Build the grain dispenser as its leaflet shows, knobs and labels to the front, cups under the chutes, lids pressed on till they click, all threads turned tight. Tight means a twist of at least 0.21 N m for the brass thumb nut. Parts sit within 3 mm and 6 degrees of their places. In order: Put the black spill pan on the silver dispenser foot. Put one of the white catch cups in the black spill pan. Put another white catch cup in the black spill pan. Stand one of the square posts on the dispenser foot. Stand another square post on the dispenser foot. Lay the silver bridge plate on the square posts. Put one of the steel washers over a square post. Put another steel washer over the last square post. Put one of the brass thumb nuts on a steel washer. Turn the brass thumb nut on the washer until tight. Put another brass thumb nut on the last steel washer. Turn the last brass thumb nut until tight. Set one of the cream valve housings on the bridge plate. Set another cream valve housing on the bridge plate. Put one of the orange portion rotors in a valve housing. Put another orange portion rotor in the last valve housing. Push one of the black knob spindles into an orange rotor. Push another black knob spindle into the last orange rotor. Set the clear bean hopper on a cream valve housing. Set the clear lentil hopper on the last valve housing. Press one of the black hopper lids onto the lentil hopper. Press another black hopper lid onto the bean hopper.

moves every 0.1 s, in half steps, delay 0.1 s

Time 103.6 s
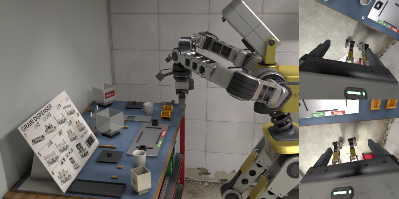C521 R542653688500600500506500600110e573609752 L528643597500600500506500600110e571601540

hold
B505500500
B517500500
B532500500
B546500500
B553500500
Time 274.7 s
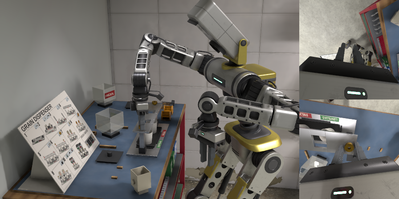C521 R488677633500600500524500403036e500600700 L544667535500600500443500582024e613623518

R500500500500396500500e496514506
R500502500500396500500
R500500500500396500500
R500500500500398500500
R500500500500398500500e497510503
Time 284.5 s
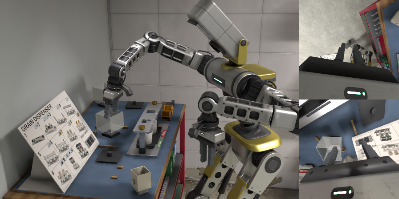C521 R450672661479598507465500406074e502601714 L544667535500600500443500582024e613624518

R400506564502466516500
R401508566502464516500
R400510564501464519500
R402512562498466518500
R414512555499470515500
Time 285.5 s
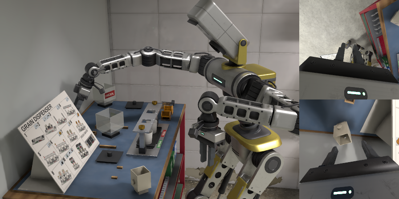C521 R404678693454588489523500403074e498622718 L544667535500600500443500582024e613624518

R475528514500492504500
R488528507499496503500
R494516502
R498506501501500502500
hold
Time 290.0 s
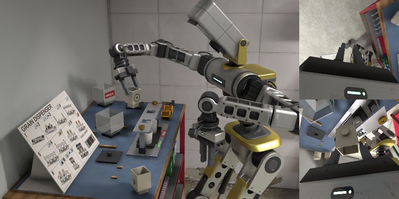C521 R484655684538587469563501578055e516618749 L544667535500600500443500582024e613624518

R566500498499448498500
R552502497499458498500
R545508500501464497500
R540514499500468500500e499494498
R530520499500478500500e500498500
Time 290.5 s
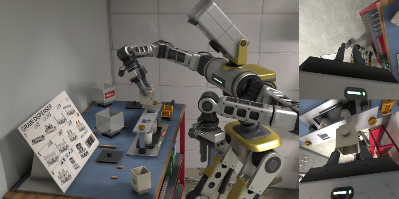C521 R498656684548587485530500595055e515618749 L544667535500600500443500582024e613624518

R517524500500488500500
hold
R500504500
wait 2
R499502498
R499506498
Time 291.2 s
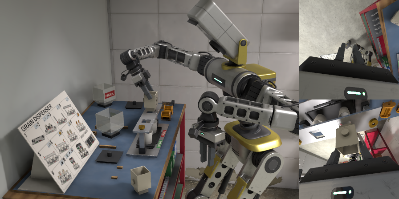C521 R501660683549587489522500598055e515619749 L544667535500600500443500582024e613623518

R497508499
R497510499
R500510500
R500510500
R500510500
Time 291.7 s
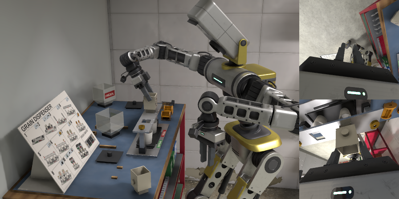C521 R501662683549587489522500598055e515620748 L544667535500600500443500582024e613623518

R500510500
R500510500
R500510500
R500510500
R500510500
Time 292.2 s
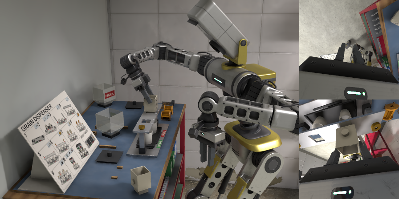C521 R501665683549587489522500598055e515621749 L544667535500600500443500582024e613623518

R500510500
R500510500
R500508500
hold
hold
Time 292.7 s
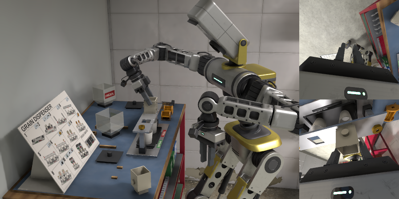C521 R501667683549587489522500598055e515621749 L544667535500600500443500582024e613623518

R500502500500500500511 L486504508500502500503
L467508515500502500540
L442512527500504500540
R500498500 L420516537500506500517
R500488500 L403520544500506500500
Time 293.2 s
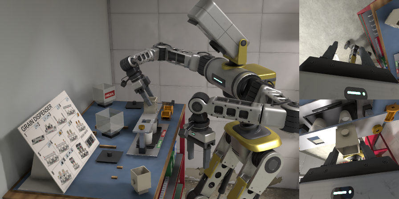C521 R501667683549587489522500598066e515621749 L535669539500600500445500584075e606621518

R500476500 L394522547500506500500
R500472500 L390522549500506500500
R498472501 L392520548501506502500e390484536
R498470501e499486496 L401520545499506503500e404492539
R500468500 L414516538499506503500e415498541
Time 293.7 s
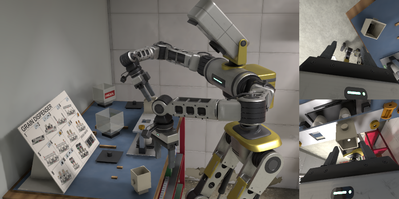C521 R501661683549587489522500598066e515620748 L506675553501600500450500587075e575616524

R498470501 L430514529501506502500e436502535
R497474503 L447514523e450506530
R490482506501500504500 L456518519499502503500e459508527
R481494512502500506500 L462524517499502503500e463512525
R478502515502500506500 L472526511e476516516
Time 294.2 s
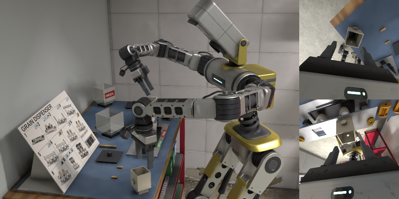C521 R499654684547588489522500598066e515617748 L490680560500600500453500588075e557617534

R476504516502500506500 L485528506500502500500
R476506516501500508500 L493518503
R476506516501500508500
R476506516502500506500
R477506513502500506500
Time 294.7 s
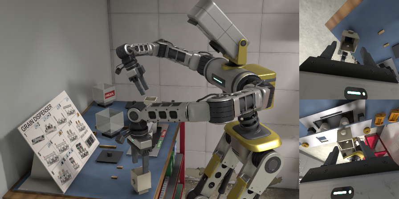C521 R492656689541591491522500598066e515617748 L487685562500600500454500589075e553620537

R477506513501500508500
R476506516501500508500
R476506516503500507500
R476506516502500506500
R476506516500500506500
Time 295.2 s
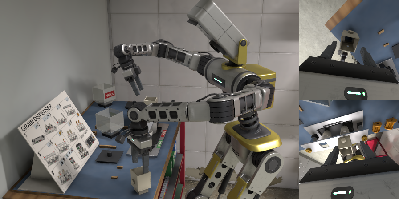C521 R485657693535593492522500598066e516618749 L487685562500600500454500589075e553620536

R476506516501500508500
R476506516503500507500
R474508516503500507500
R462510523502500510500
R445514534502500516500
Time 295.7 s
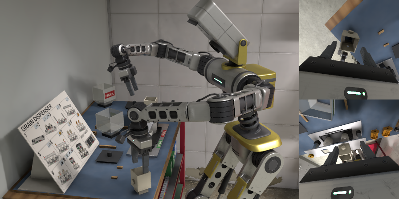C521 R479659698529595494522500598066e516618749 L487685562500600500454500589075e553620536

R424520547504500522500
R406524558506500528500e499498498
R405524560506500528500
R412520555506500526500
R434516540505498519500
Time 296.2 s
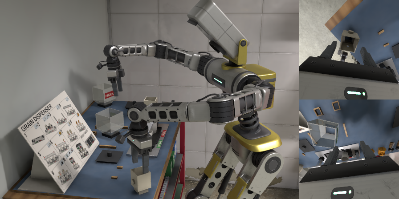C521 R455665714506600499522500597066e515619748 L487685562500600500454500589075e553620536

R458508525503498514500
R479504512501500508500
hold
hold
hold
hold
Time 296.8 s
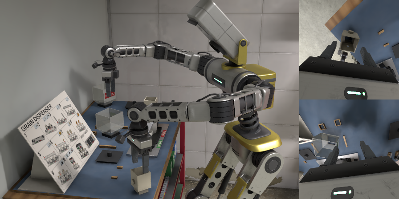C521 R449667717500600500522500598066e514619747 L487685562500600500454500589075e553620536

L500510500
L500520500
L499532498
L500538500
L500534500
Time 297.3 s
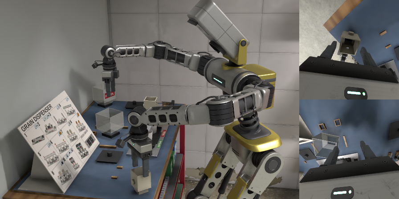C521 R449667717500600500522500598066e514619747 L487690562500600500454500589075e553622537

L502524499
L502512499
hold
hold
L500500500501500502460
L500500500501500502460
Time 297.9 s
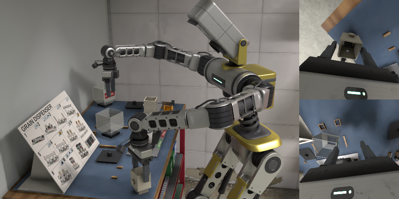C521 R449667717500600500522500598066e514619747 L487694562500600500454500589075e553624536

L500500500500500500460
L500500500499500498490
L500500500500500500490
L500500500500500500490
hold
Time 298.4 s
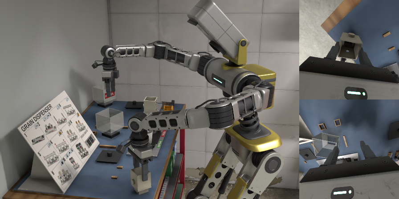C521 R449667717500600500522500598066e514619747 L487694562500600500454500589055e553624536

hold
hold
hold
L500486500
L500470500
L500450500
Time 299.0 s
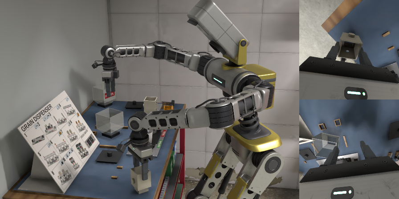C521 R449667717500600500522500598066e514619747 L487691561500600500454500589055e553623536

L501438502
L500444500
L500462500
L500482500
L500494500
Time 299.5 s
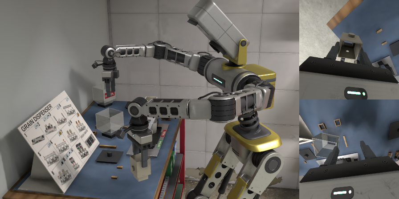C521 R449667717500600500522500598066e514619747 L487680562500600500454500589055e554618536

hold
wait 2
B500500493
B500500480
R501500502 L499498503 B500500465
R501500504 B500500452
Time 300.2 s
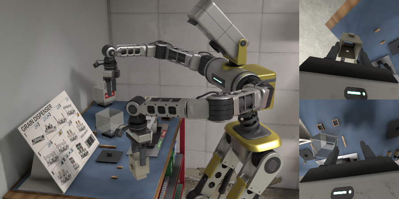C521 R451667721500600500524500597066e517619750 L485680564500600500457500590055e551618537

L499500503 B500500442
R501500502 L498500501 B500500434
B500500430
B500500428
L501500502 B500500430
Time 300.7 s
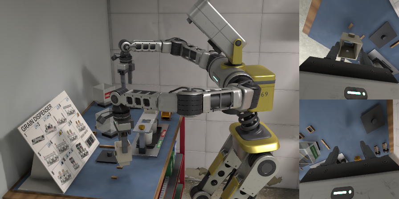C521 R474667756500600500548500588066e548619768 L467679596500600500481500598055e522618555

B500500435
B500500443
B500500453
B500500465
R499500498 L501498497 B500500479
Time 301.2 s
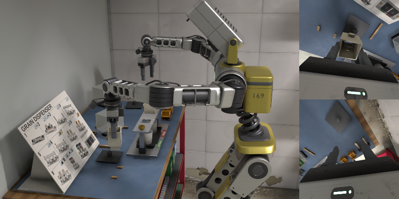C521 R499667779500600500565500576066e571619775 L459679624500600500501500600055e506618570

hold
R497500497 L499500496
hold
hold
hold
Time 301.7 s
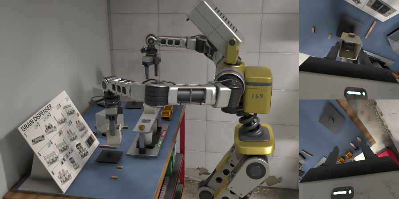C521 R503667782500600500568500574066e575619776 L458679629500600500505500600055e504618573

R500500500 L503484501
L507468506
L518454514500502500500
L529450521500506500500
L537452529500506500500
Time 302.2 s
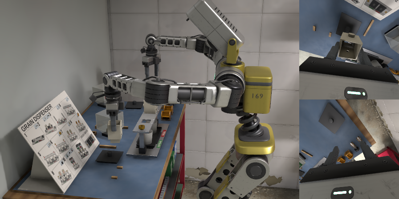C521 R503667782500600500568500574066e575619776 L461672631500600500506500600055e504614573

L543456535499506498500
L559456546499508498500
L574456557500510500500
L576464558500510500500
L570476552500510500500e499476526
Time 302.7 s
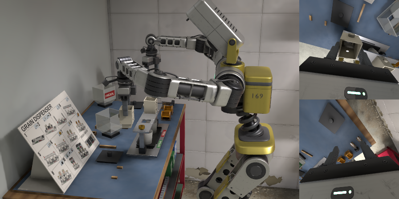C521 R503667782500600500568500574066e575619776 L475661641500600500513500599055e505609576

L554488541500508500500e500482522
L543494535501506497500e499488520
L538500531501506497500
L534508528500506500500
L524518518
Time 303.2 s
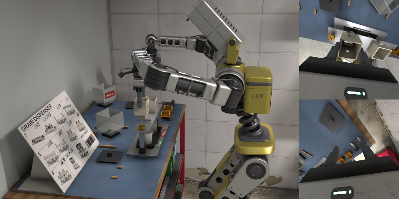C521 R503667782500600500568500574066e575619776 L490657652500600500520500598055e505604582

L514524509500502500500
L506516504
hold
L500500500
hold
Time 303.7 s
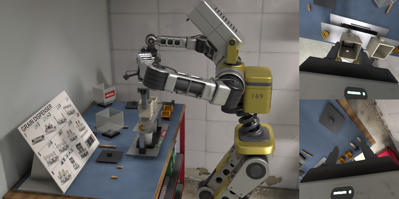C521 R503667782500600500568500574066e575619776 L494661655500600500522500598055e504606584

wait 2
L498502501
L498504501
L500508500
L500510500
L499510498
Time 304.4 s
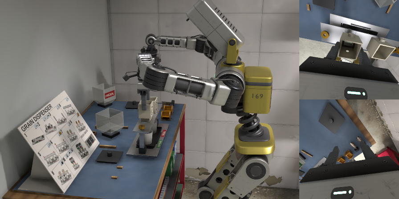C521 R503667782500600500568500574066e575619776 L493663655500600500522500598055e504606584

L500510500
L500510500
L500510500
L500508500
L500508500
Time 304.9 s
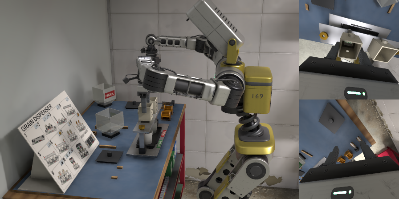C521 R503667782500600500568500574066e575619776 L493666655500600500522500598055e503608584

L500510500
L500510500
L500510500
L500508500
L500506500
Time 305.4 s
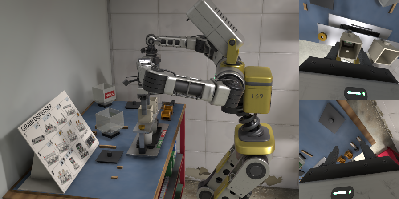C521 R503667782500600500568500574066e575619776 L493668655500600500522500598055e503609584

hold
hold
R504506488500496500497 L500502500500500500511
R510514470500492500460 L501500502
R517522450500486500460
R525528430500480500483 L500498500
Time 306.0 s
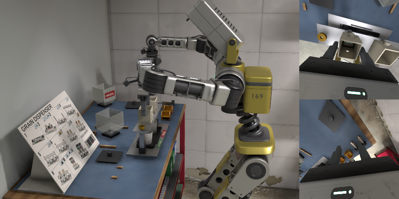C521 R505669778500600500564500576024e577620777 L493669655500600500522500598066e503609584

R530536411500474500500 L500488500
R533540402500472500500 L500478500
R535540401498470501500 L500474500
R535540401497472499500 L500474500
R530536411499474498500e490500497 L500472500
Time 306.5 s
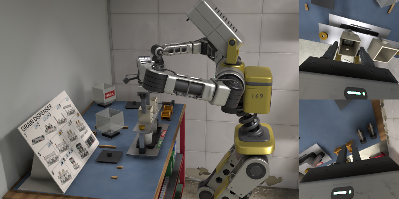C521 R513679753499600500543500590017e580624778 L493664655500600500522500598066e503607584

R524532424500478500500 L499472498e506484498
R520526441498482501500 L499472498
R517526450497486499500 L500474496
R514528458499488498500 L502482489
R512530463500490500500 L501488480500498500500
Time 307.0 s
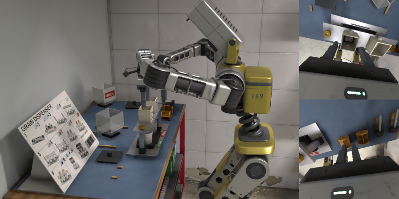C521 R519687735500600500526500596017e576624777 L493657655500600500522500598066e505604583

R508532476500494500500 L500496472500496500500
R504530488500496500500 L500500468500496500500
R502518495 L500504466500496500500
L500504466500496500500
L502506465500496500500
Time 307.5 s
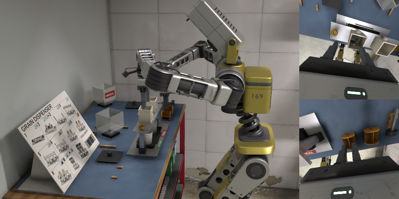C521 R520694730500600500522500598017e574626776 L493656647500600500519500598066e506604576

L502506465
L500506466500496500500
L500506466499496498500
L502504465499496498500
L502504465500496500500e514502471
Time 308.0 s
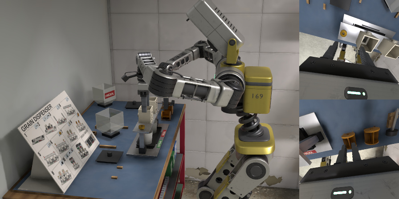C521 R520694730500600500522500598017e574626776 L493658638500600500515500599066e509606567

L501506463500496500500e517500468
L501508459500496500500
L500510440500494500500
L502512416500492500500
L503516396500488500500
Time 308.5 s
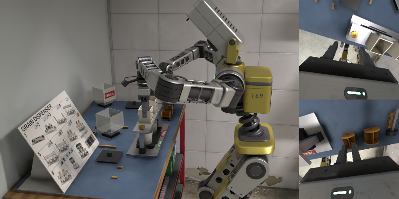C521 R520694730500600500522500598017e574626776 L493660623500600501510499599066e517610552

L503518385498486501500
L503518381498488501500
L503518381500488500500
L502518388499488498500
L500516401497488499500
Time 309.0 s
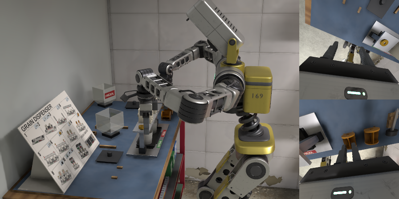C521 R520694730500600500522500598017e574626776 L494665591499600501498499600066e538621532

L502510426498492501500
L502506454500496500500
L500504478
L500502494498498501500
hold
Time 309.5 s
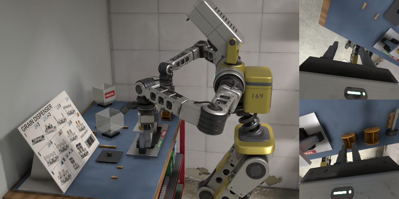C521 R520694730500600500522500598017e574626776 L494667577500600501493499600066e546624528

hold
R498516501
R498530501
R500536500
R500534500
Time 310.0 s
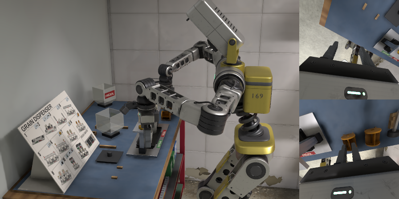C521 R520698730500600500522500598017e573628776 L494667577499600500493500600066e546624528

R500520500
hold
R500500500
R500500500500500500484
hold
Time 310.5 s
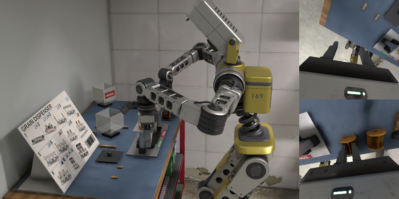C521 R520702730500600500522500598016e573629776 L494667577499600500493500600066e546624528

hold
hold
hold
hold
R499486498498500501500
R499468498
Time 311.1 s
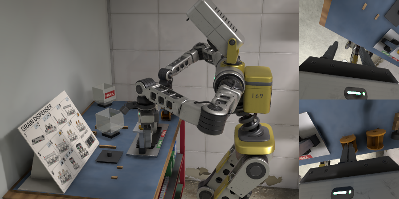C521 R520701730500600500522500598001e573628776 L494667577499600500493500600066e546624528

R496442491
R495424481
R491416471
R489420466
R489430466
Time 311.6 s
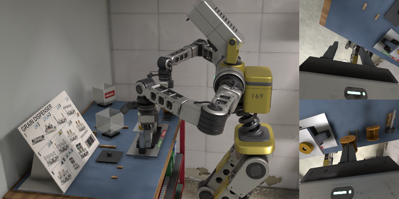C521 R518681724500600500522500598001e570622775 L494667577499600500493500600066e546624528

R489442472
R490448474
R490448474
R492448473e478470483
R491452471e478468481
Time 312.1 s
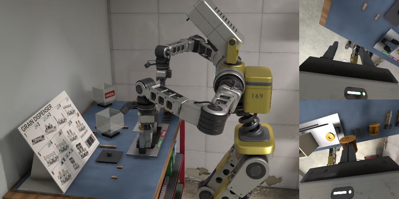C521 R515666717500600500522500598001e563615771 L494667577499600500493500600066e546624528

R489458466
R485466461
R485470456
R485472455
R480472443
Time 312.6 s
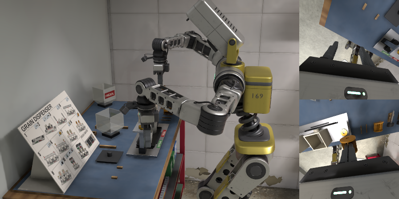C521 R512657707500600500522500598001e556610765 L494667577499600500493500600066e546624528

R475470430
R471472413
R465476400e442470417
R463482394
R466486395
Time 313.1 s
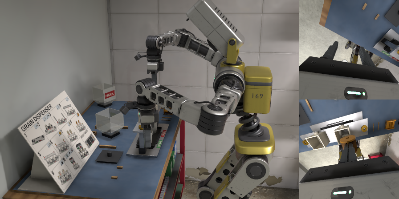C521 R503650684500600500522500598001e542604748 L494667577499600500493500600066e546624528

R468490407
R473494425
R480496441
R484500453
R486506458
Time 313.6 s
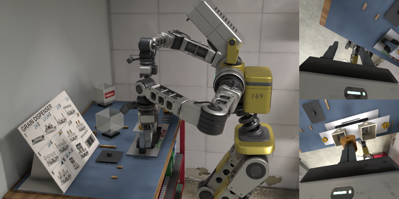C521 R496647663500600500522500598001e531601727 L494667577499600500493500600066e546624528

R486512463
R490518474
R496524484
R498516494
R499506498
